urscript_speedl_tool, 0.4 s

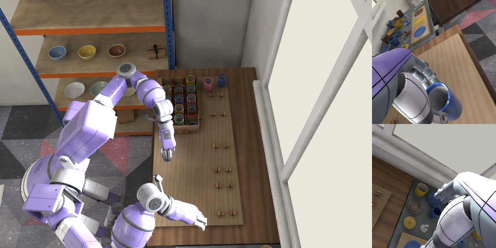R -20 1149 380, 0 100 0, 99 0 -15, 96, tips 15 -12 123, 21 106 124, 4 106 125, -13 107 122. L -116 1356 768, 0 100 0, -20 0 98, 44, tips 15 -16 124, 24 -75 126, 6 -75 125, -10 -42 57. Base. Camera 1506, -2 83 56, 100 2 0

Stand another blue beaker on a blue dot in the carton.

speedl(in_tool([0.000, 0.000, 0.000, 0.00, 0.00, 0.00]), a=5) # right
rq_move(0) # right
set_thumb([0.000, 0.000, 0.000]) # right
set_index([0.000, 0.000, 0.000]) # right
set_middle([0.000, 0.000, 0.000]) # right
set_ring([0.000, 0.000, 0.000]) # right
speedl(in_tool([-0.141, 0.169, -0.030, 0.01, 0.00, -0.64]), a=5) # left
rq_move(178) # left
set_thumb([0.002, -0.022, -0.004]) # left
set_index([0.000, 0.009, -0.002]) # left
set_middle([0.000, 0.009, -0.003]) # left
set_ring([-0.003, -0.003, -0.003]) # left
set_base([0.000, 0.000, 0.000])
